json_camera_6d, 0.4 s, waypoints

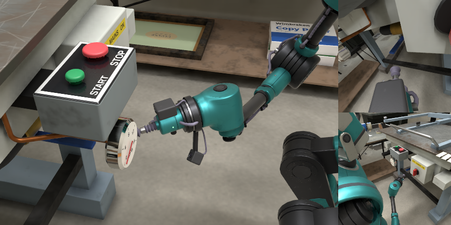R -70 40 715, -94 31 -14, -29 -52 80, 40. Camera 1070, -1 -78 -63
{"arm": {"position": [-0.070, 0.040, 0.715], "rotation": [-0.178, -0.794, -0.582, -0.289, -0.523, 0.802], "gripper": 0.040}}

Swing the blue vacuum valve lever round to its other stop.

{"arm": {"position": [-0.079, 0.035, 0.717], "rotation": [-0.137, -0.790, -0.597, -0.311, -0.538, 0.783], "gripper": 0.040}}
